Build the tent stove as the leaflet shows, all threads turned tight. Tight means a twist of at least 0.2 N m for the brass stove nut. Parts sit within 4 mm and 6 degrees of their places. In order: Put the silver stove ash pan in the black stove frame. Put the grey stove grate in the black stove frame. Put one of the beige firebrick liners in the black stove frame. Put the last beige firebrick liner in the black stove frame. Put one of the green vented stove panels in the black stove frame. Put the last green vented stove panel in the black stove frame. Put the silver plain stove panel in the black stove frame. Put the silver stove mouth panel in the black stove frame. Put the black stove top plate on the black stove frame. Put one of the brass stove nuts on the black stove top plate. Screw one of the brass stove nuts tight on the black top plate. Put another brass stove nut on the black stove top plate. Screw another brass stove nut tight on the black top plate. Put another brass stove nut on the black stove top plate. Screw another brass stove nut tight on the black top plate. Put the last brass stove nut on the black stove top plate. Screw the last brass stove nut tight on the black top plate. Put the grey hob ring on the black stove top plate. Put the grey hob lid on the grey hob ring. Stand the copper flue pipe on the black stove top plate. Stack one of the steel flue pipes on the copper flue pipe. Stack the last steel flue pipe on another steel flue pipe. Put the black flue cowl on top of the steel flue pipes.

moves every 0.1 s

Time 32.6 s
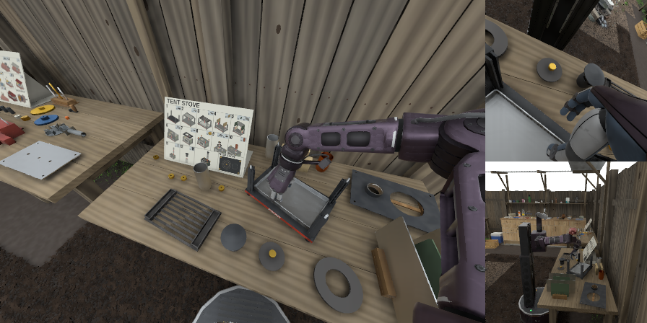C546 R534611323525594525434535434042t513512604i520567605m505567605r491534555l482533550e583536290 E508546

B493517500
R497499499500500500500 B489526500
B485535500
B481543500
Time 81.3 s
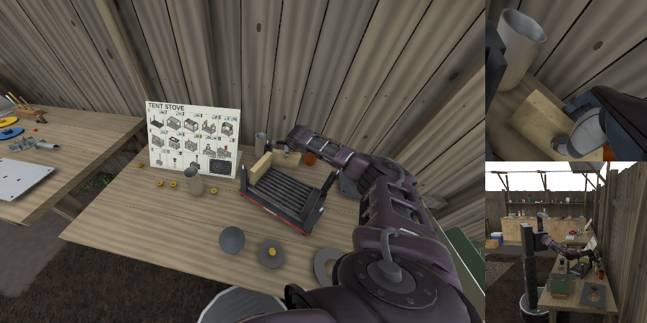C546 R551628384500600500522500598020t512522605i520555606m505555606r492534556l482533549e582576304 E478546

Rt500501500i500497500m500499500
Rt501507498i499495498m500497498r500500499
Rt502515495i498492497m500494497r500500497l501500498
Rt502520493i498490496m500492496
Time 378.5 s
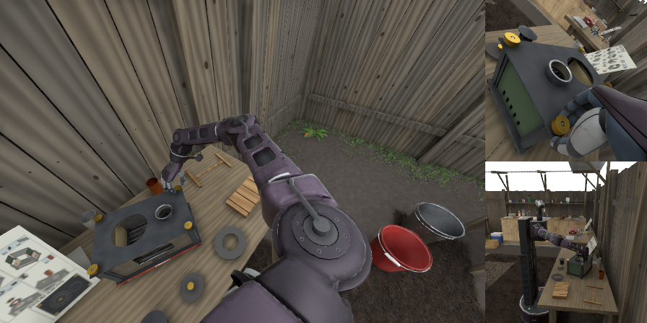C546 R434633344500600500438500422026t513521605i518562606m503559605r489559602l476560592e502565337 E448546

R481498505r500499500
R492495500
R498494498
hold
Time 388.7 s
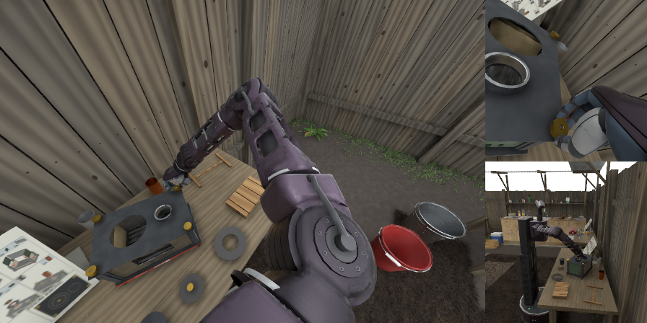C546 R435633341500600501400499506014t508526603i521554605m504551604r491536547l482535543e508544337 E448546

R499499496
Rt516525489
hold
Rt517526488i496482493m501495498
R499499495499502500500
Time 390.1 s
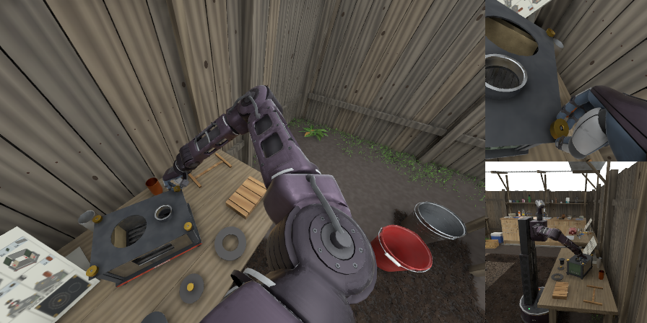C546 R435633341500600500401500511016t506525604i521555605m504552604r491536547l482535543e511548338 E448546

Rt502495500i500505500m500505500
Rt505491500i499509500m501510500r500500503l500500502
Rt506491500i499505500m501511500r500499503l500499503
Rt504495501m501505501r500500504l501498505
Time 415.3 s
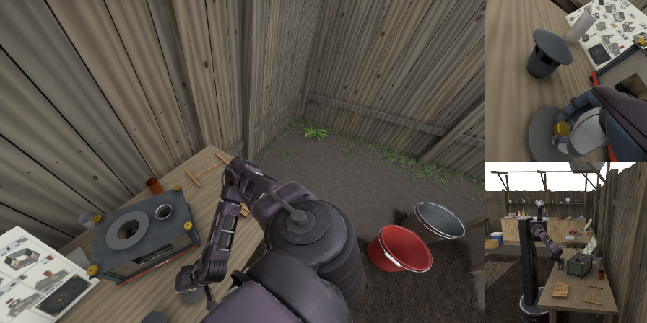C546 R457670266500600501401500489015t513524604i520552605m505552605r492534554l482533548e500593325 E448546

Ri499492498m500491497l501501498
Rr500500498
Ri498491497m500491496r500500498l500500498
hold
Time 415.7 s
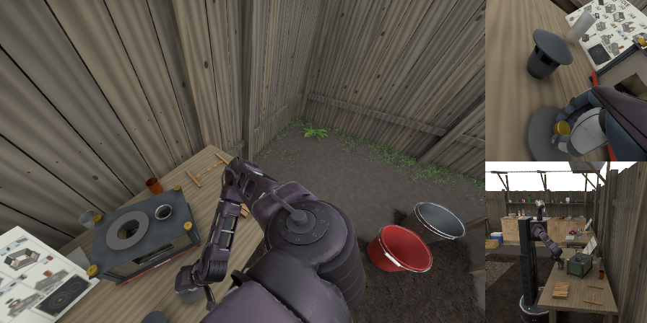C546 R457670266500600501401500489015t513525604i520551605m505552605r492534551l482533546e500593325 E448546

R499498499t501517494r500500498l500500498
R500490499e506498503
R499481499499500500500r500500498l500501498e510496506
R499470500497500500500
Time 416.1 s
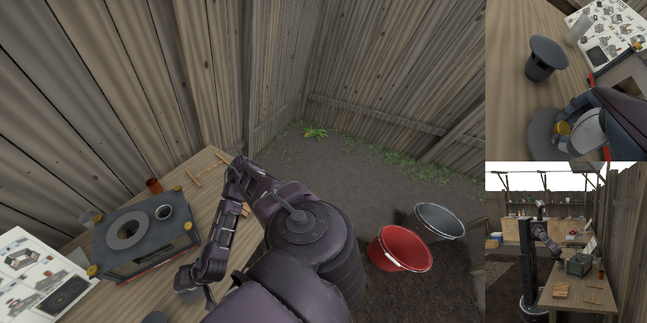C546 R457666266500600500401500489014t513525604i520551605m505552605r492533549l482534544e502592326 E448546

R497459500496500500500
R491446501496500500500r500501499l500501499e497468515
R484438501497500500500e488460515
R473435503498501500500e478452512
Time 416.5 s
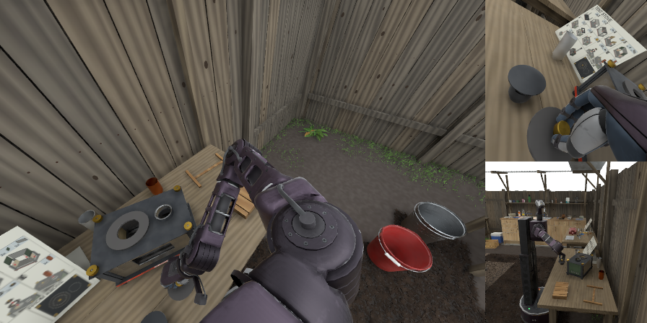C546 R452645267499600495401499489014t513525604i520551605m505552605r492534548l482535543e501582331 E448546

R464438503500501499500e470450506
R453445505501504498500r499501499e464451498
R446453505503507498500e461455492
R441458508504510499500e461458486
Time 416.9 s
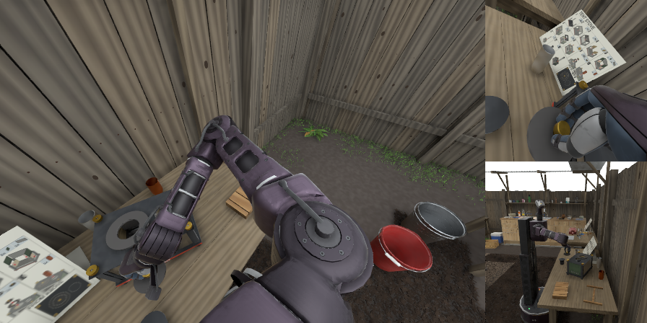C546 R434625269502600497400501496014t513525604i520551605m505552605r491535547l482535543e488563331 E448546

R441462511504512499500e466463484
R450466519504512499500
R460471529503512500500
R469483543503512501500
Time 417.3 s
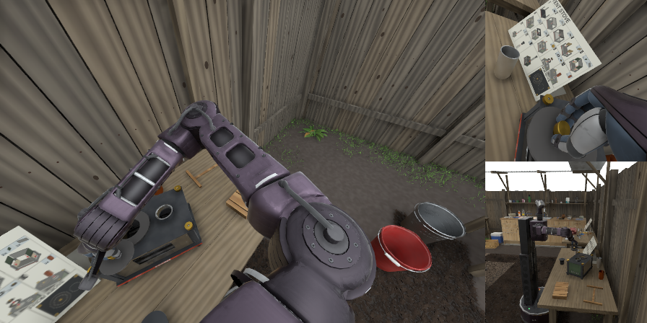C546 R416614279503600501401503512014t513525604i520552605m505552605r491535547l482535543e479551327 E448546

R473496554502512501500e510495506
R476512555501511501500e508505505
R478524547500509502500e505514504
R486530530499507502500
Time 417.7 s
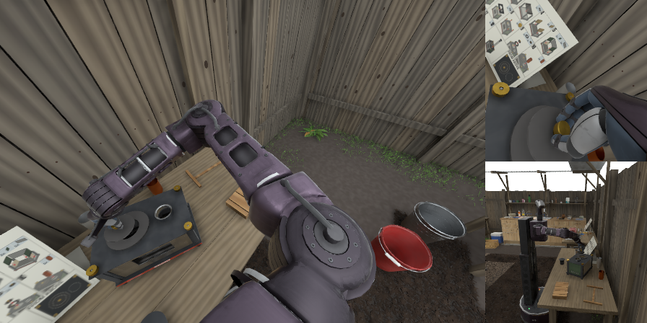C546 R406618299501600501403501525014t513525604i520552605m505552605r491535547l482535543e482551328 E448546

R493527514499504502500
R499517503499502502500
hold
hold
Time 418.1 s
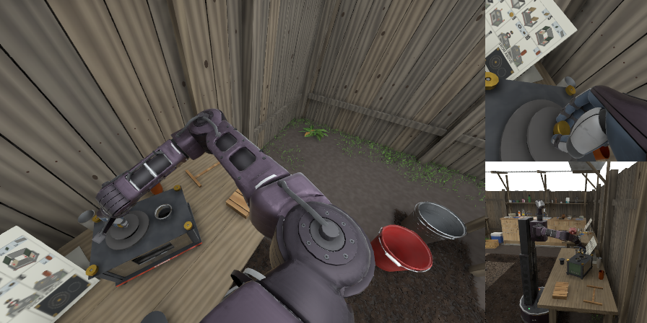C546 R405624301500600500404500528014t513525604i520552605m505552605r491535547l482535543e482557329 E448546

hold
hold
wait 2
R501498498
Rt500517495m500492497r500501500
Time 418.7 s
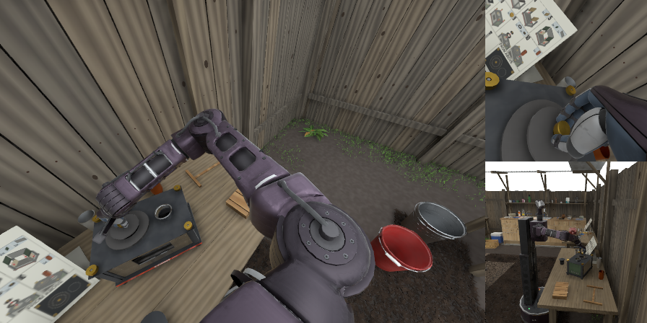C546 R405624301499600500404500528014t513525604i520552605m505552605r491535547l482535543e482557329 E448546

hold
R500498498
hold
hold
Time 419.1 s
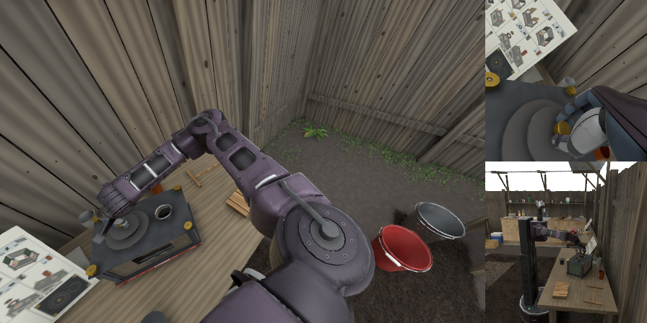C546 R405624301499600500404500528015t512525604i520551605m505552606r491536547l482535543e482557329 E448546

R500499498501500500500
R500501498502500500500
R501503498503500500500
R501504499
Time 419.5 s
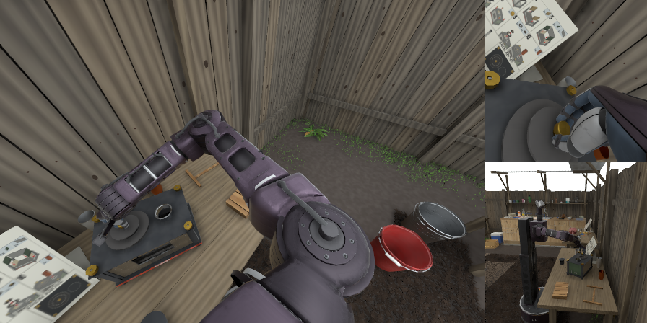C546 R405625301499600502404499528015t512525604i520552605m505552606r491536547l482535543e482558328 E448546

R501503498
R500502499
R500502498
R500503499
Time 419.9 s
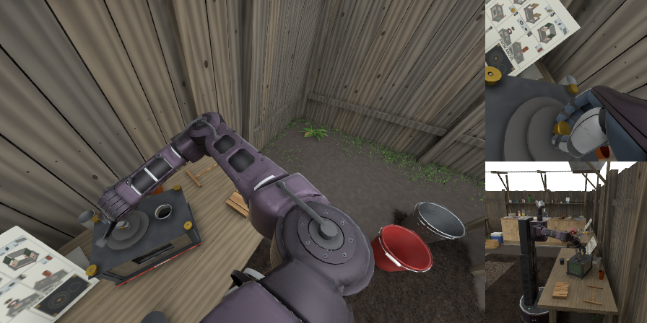C546 R405627301499600503404499528015t512525604i520552605m505552606r491536547l482535543e482559328 E448546

R500503498
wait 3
R500500499t501509498i499496499m500495498
Rt500501500i500499500m500499500
Rt500498500i500502500m500502500
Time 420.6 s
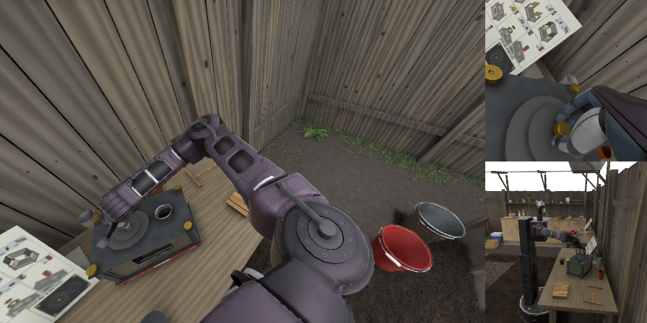C546 R405628301499600503404499528017t512523605i520552606m505553606r491536547l482535543e481560328 E448546

Rt500496500i500504500m500504500
Rt500490499i500511499m500512499r500500501l500500501
Ri500511499r500499504l501497503
Rt501495500i500507500m500507500r500499503l500499503
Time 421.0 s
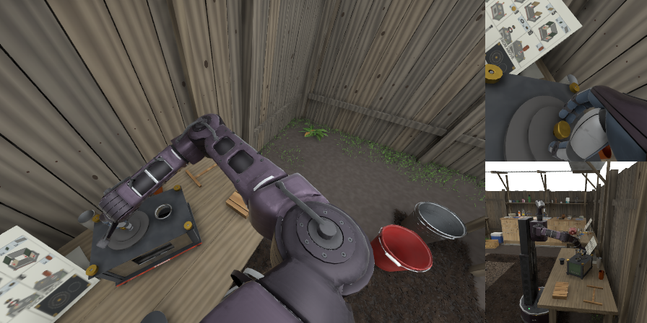C546 R405628301499600503404499528034t512516604i520561605m505563605r491535549l482534544e481560328 E448546

Rm500501500r500499505l501498503
Rr500500503l500500504
Rt500501500r500501503
Rr500500502
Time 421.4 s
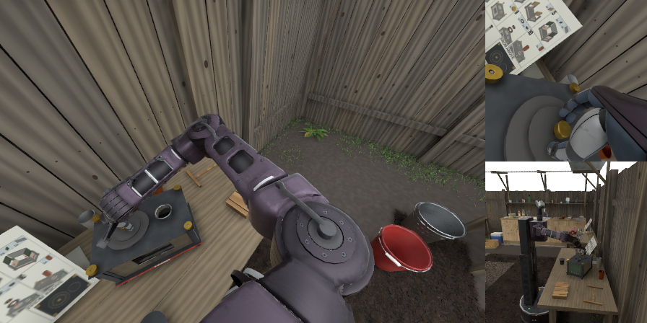C546 R405628301499600503404499528037t513514604i520564605m505564605r491535554l482533549e481560328 E448546

Rl500500501
hold
R501498499t500494500i500506500m500506500r500499501l501500501
R501491499t500482500i500518500m500518500
R501482499t500480500i500518500m500520500
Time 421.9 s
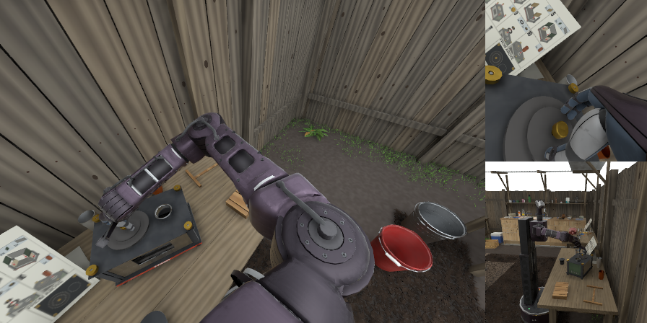C546 R405626301499600503404499528059t513504605i520576606m505575606r492534555l482533550e482560328 E448546

R503473504i500513500e505480504
R507470512
R516476528i500502500
R524486543
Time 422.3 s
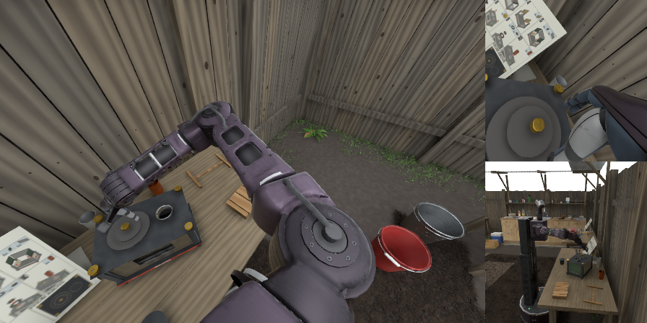C546 R409618308499600503404499528078t513494604i520585606m505585605r492534555l482533550e487554332 E448546

R530496555
R532504558
R532510557
R531513557500501500500
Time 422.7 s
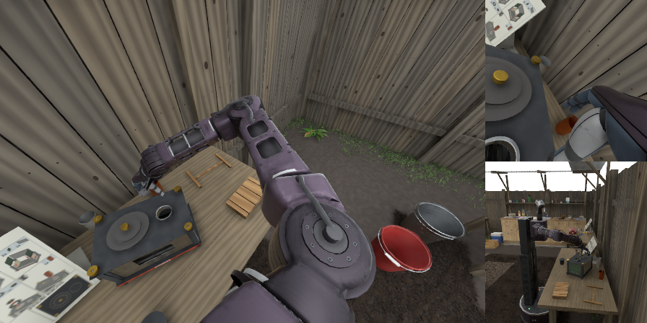C546 R421620331499600502404499528078t513494604i520585606m505585605r492534555l482533550e504553337 E448546

R531514557500505500500e531499506
R532514558500511500500e527500504
R531513557500519500500e522503502
R531514557499527500500
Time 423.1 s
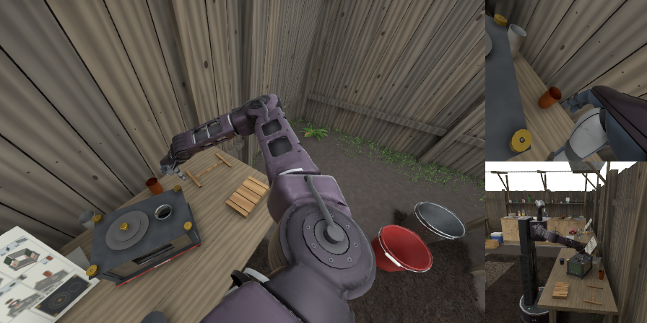C546 R433625353499600502410499544078t513494604i520585606m505585605r492534555l482533550e515553339 E448546

R531515557499533500500
R531518556499535500500
R529521553500533500500
R525524547500529500500e492514499
